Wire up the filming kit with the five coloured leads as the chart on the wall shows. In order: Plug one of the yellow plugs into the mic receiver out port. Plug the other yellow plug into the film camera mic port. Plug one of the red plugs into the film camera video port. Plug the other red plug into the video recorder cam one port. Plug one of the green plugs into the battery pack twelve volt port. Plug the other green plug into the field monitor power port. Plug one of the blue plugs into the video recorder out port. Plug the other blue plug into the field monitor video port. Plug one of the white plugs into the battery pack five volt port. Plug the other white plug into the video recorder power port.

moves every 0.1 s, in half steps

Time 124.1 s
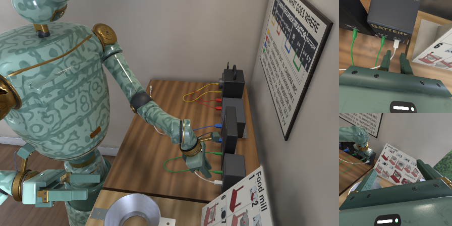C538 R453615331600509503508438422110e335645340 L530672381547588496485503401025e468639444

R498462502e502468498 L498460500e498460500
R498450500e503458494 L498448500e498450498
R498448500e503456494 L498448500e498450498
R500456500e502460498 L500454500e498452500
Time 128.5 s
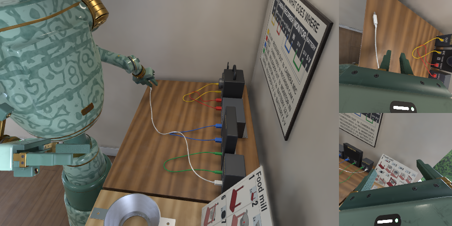C538 R453588331600509503508438422110e335618339 L473675537545580540589458483025e382610536

L462534618499464490500e468498470
L464534603501466490500e479514464
L470534584501468490500
L479532555501480494500
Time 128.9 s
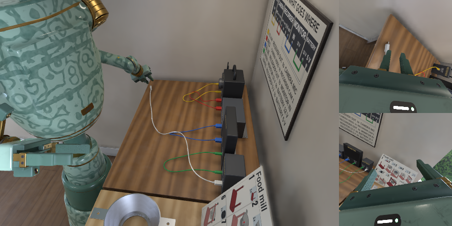C538 R453588331600509503508438422110e335618339 L466683560540577550587451506025e378611530

L488526530502490498500
L495516511
L499508504
L500502500
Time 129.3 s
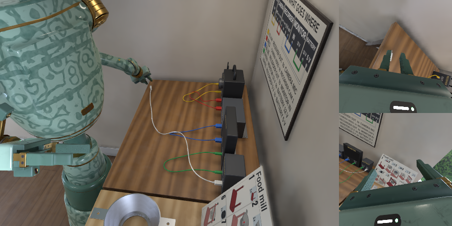C538 R453588331600509503508438422110e335618339 L465686564538576553586450509025e379613529

hold
hold
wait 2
L500516496500500500493
L497532492
